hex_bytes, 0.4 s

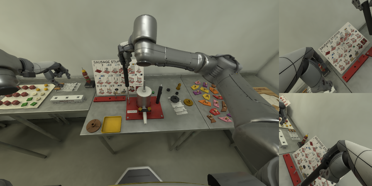R -79 263 472, -13 98 18, -53 -22 82, 17, tips 16 33 134, 26 66 135, 6 66 135, -11 46 60. L -402 323 401, 4 98 17, -20 18 -96, 26, tips 14 -22 134, 17 -80 135, 6 -47 80, -11 -43 71. Base. Head -3 46. Camera 636, 0 72 69, 100 0 0

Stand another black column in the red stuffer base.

7F678BA07800800800F9C800800800800800800800800800800800800800800800800800800BFF800800800800800800800800800800800800800800800800800
